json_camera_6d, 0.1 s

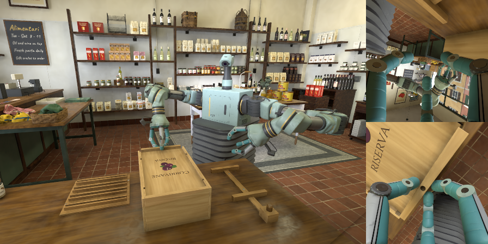R -101 115 886, 8 99 -8, -25 10 96, 19, tips 0 -22 146, 12 10 145, -12 10 145. L 221 94 821, -62 41 67, -17 76 -63, 50, tips 0 33 146, 29 -16 147, -28 -16 147. Base. Camera 1282, 0 -96 -27
{"right": {"position": [-0.101, 0.115, 0.886], "rotation": [-0.964, 0.056, -0.260, -0.253, 0.101, 0.962], "gripper": 0.019, "thumb": [0.000, -0.022, 0.146], "index": [0.012, 0.010, 0.145], "middle": [-0.012, 0.010, 0.145]}, "left": {"position": [0.221, 0.094, 0.821], "rotation": [0.764, 0.507, 0.400, -0.175, 0.758, -0.628], "gripper": 0.050, "thumb": [0.000, 0.033, 0.146], "index": [0.029, -0.016, 0.147], "middle": [-0.028, -0.016, 0.147]}, "base": [0.000, 0.000, 0.000]}

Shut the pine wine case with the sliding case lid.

{"right": {"position": [-0.097, 0.112, 0.877], "rotation": [-0.964, 0.054, -0.260, -0.254, 0.106, 0.961], "gripper": 0.039, "thumb": [0.000, -0.027, 0.147], "index": [0.025, 0.014, 0.147], "middle": [-0.024, 0.014, 0.146]}, "left": {"position": [0.222, 0.094, 0.821], "rotation": [0.763, 0.508, 0.400, -0.175, 0.758, -0.628], "gripper": 0.050, "thumb": [0.000, 0.033, 0.146], "index": [0.029, -0.016, 0.146], "middle": [-0.029, -0.017, 0.147]}, "base": [0.000, 0.000, 0.000]}
